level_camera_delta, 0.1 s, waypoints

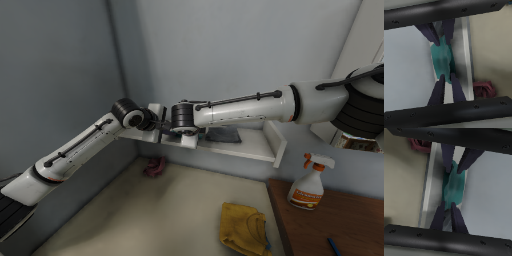R 19 246 491, 14 56 82, 14 -83 55, 17. L -84 244 518, 31 56 77, -14 83 -54, 17. Base. Head -3 24. Camera 1408, 0 41 91, 100 0 0

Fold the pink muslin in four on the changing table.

R495490475500501500500 L495490475500499500500 B500500500 E501502
